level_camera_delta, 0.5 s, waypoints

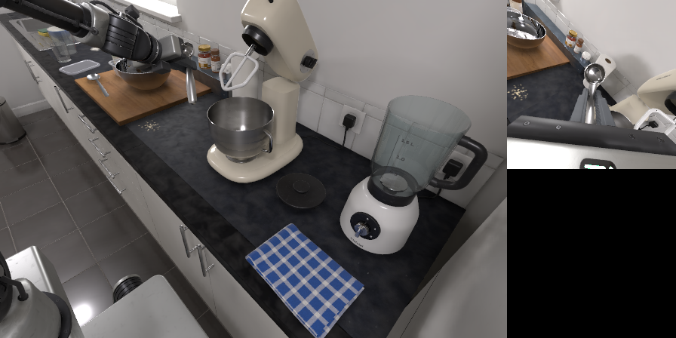R -188 318 816, 33 53 78, 92 -35 -16, 17. Camera 1521, 1 66 75, 100 -1 0

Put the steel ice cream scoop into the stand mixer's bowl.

R576539454521497497483
